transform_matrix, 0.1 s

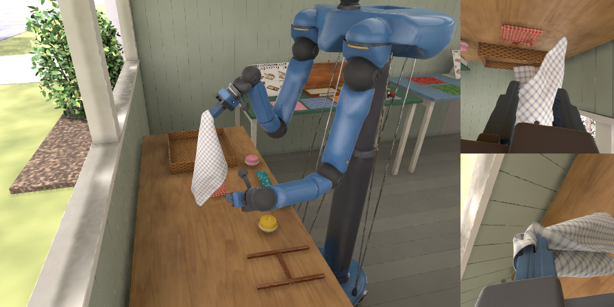R 544 -23 470, 74 0 -67, -54 -59 -59, 2. L 495 194 237, 22 -83 -52, 98 19 11, 40. Base. Camera 700 1114 929, -18 -86 -48, -98 21 -2
right matrix: 0.399 -0.543 0.739 0.544 -0.804 -0.595 -0.003 -0.023 0.441 -0.593 -0.673 0.470; gripper: 0.002
left matrix: -0.008 0.976 0.216 0.495 0.528 0.187 -0.828 0.194 -0.849 0.107 -0.517 0.237; gripper: 0.040
base: 0.000 0.000 0.000

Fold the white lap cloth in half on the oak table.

right matrix: 0.348 -0.577 0.739 0.545 -0.857 -0.515 0.002 -0.023 0.379 -0.634 -0.674 0.469; gripper: 0.003
